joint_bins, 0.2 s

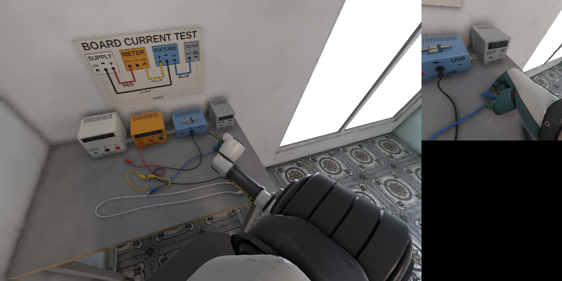R joints -7 25 98 -8 -56 91, 446 -429 17, 44 18 -88, 37 -93 0, 10, tips 15 29 124, 15 65 125, 6 44 74, -10 40 66, -21 39 59. Torso joints 435. Base. Head -40 49. Camera 50 -55 685, 50 -42 -75, -64 -77 0

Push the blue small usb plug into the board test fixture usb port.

128 128 128 128 128 128 27 129 128 128 128 128 128 128 128 128 128 128 128 128 128 128 128 128 128 128 128 128
